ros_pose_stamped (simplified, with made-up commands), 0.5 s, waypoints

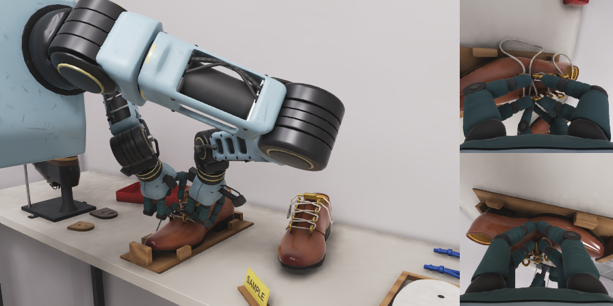R 424 -86 80, 29 44 -85, -94 -3 -33, 0, tips 19 -7 131, 19 7 132, -19 9 132, -19 -9 131. L 399 -13 106, 65 19 -74, 74 6 67, 11, tips 19 14 109, 19 -14 109, -19 -14 109, -19 14 109. Base. Camera -231 -683 396, 77 61 -18, 62 -79 -2
right_pose: {position: {x: 0.4239, y: -0.0860, z: 0.0802}, orientation: {x: -0.716, y: 0.644, z: 0.040, w: 0.268}}
right_gripper: {position: 0.0000}
right_thumb: {thumb_x: 0.0186, thumb_y: -0.0072, thumb_z: 0.1314}
right_index: {index_x: 0.0186, index_y: 0.0071, index_z: 0.1315}
right_middle: {middle_x: -0.0186, middle_y: 0.0087, middle_z: 0.1316}
right_ring: {ring_x: -0.0186, ring_y: -0.0090, ring_z: 0.1314}
left_pose: {position: {x: 0.3986, y: -0.0134, z: 0.1064}, orientation: {x: 0.614, y: 0.701, z: 0.306, w: 0.196}}
left_gripper: {position: 0.0112}
left_thumb: {thumb_x: 0.0186, thumb_y: 0.0138, thumb_z: 0.1092}
left_index: {index_x: 0.0186, index_y: -0.0136, index_z: 0.1091}
left_middle: {middle_x: -0.0186, middle_y: -0.0140, middle_z: 0.1089}
left_ring: {ring_x: -0.0186, ring_y: 0.0143, ring_z: 0.1090}
base: {forward: 0.0000, left: 0.0000, turn_left: 0.000}

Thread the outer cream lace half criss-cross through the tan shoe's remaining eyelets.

right_pose: {position: {x: 0.4239, y: -0.0865, z: 0.0795}, orientation: {x: -0.716, y: 0.644, z: 0.040, w: 0.265}}
right_thumb: {thumb_x: 0.0186, thumb_y: -0.0012, thumb_z: 0.1292}
right_index: {index_x: 0.0186, index_y: -0.0013, index_z: 0.1286}
right_middle: {middle_x: -0.0186, middle_y: -0.0007, middle_z: 0.1285}
right_ring: {ring_x: -0.0186, ring_y: -0.0003, ring_z: 0.1284}
left_pose: {position: {x: 0.3988, y: -0.0125, z: 0.1064}, orientation: {x: 0.614, y: 0.701, z: 0.306, w: 0.196}}
left_gripper: {position: 0.0117}
left_thumb: {thumb_x: 0.0186, thumb_y: 0.0135, thumb_z: 0.1092}
left_index: {index_x: 0.0186, index_y: -0.0145, index_z: 0.1093}
left_middle: {middle_x: -0.0186, middle_y: -0.0135, middle_z: 0.1089}
left_ring: {ring_x: -0.0186, ring_y: 0.0137, ring_z: 0.1090}
